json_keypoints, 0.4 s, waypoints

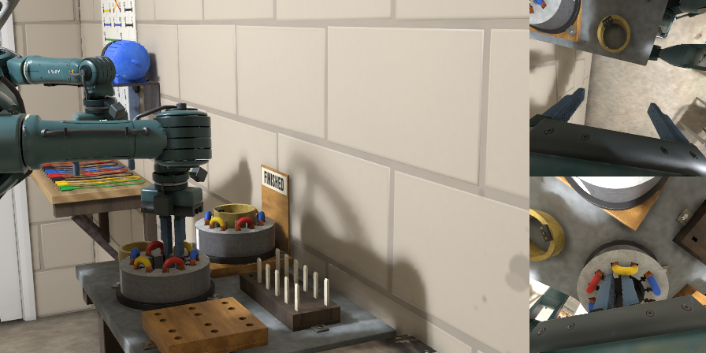R 416 -12 927, 0 1 -100, 71 -70 0, 14. L 348 269 1047, 2 1 -100, -100 0 -2, 110. Base. Camera -1 -1438 1367, 39 90 -20, 92 -40 -2
{"right": {"points": [415.9, -13.1, 1047.2, 404.1, 0.0, 927.2, 428.3, -24.0, 927.1]}, "left": {"points": [346.4, 267.5, 1166.8, 283.4, 268.5, 1045.8, 413.4, 268.6, 1047.9]}, "base": [0.0, 0.0, 0.000]}

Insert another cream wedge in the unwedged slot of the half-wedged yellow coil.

{"right": {"points": [418.5, -14.9, 1086.2, 406.8, -2.1, 966.2, 430.7, -26.4, 966.2]}, "left": {"points": [346.4, 267.8, 1166.7, 283.4, 268.7, 1045.6, 413.4, 268.8, 1047.8]}, "base": [0.0, 0.1, 0.000]}
